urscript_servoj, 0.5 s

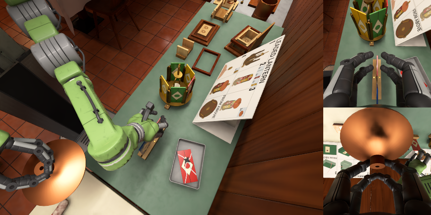R joints -8 -51 75 115 136 122 49, 440 -159 317, 64 5 -76, -9 100 0, 25, tips 18 -20 146, 18 21 146, -18 5 145, -18 -5 145. L joints -26 21 52 22 89 137 -38, 578 120 172, 5 64 -77, 100 -8 0, 16, tips 18 16 146, 18 -16 146, -18 -16 147, -18 16 147. Torso joints 762. Base. Camera 692 -45 703, -21 37 -91, 88 47 -1
servoj([-0.1324, -0.8928, 1.3083, 2.0101, 2.3714, 2.1354, 0.8615]) # right
rq_move(205) # right
set_thumb([0.018, -0.020, 0.146]) # right
set_index([0.018, 0.021, 0.146]) # right
set_middle([-0.018, 0.005, 0.145]) # right
set_ring([-0.018, -0.005, 0.145]) # right
servoj([-0.4562, 0.3642, 0.9025, 0.3916, 1.5604, 2.3946, -0.6643]) # left
rq_move(223) # left
set_thumb([0.018, 0.016, 0.146]) # left
set_index([0.018, -0.016, 0.146]) # left
set_middle([-0.018, -0.016, 0.147]) # left
set_ring([-0.018, 0.016, 0.147]) # left
set_torso([0.762])
set_base([0.000, 0.000, 0.0000])

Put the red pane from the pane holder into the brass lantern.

servoj([-0.1331, -0.8951, 1.3113, 2.0112, 2.3692, 2.1384, 0.8601]) # right
rq_move(235) # right
set_thumb([0.018, 0.012, 0.129]) # right
set_index([0.018, -0.024, 0.119]) # right
set_middle([-0.018, -0.034, 0.114]) # right
set_ring([-0.018, 0.034, 0.114]) # right
servoj([-0.4559, 0.4290, 0.6958, 0.4354, 1.6581, 2.2759, -0.5116]) # left
rq_move(228) # left
set_thumb([0.018, 0.014, 0.146]) # left
set_index([0.018, -0.014, 0.146]) # left
set_middle([-0.018, -0.013, 0.147]) # left
set_ring([-0.018, 0.013, 0.147]) # left
set_base([0.000, 0.000, 0.0003])
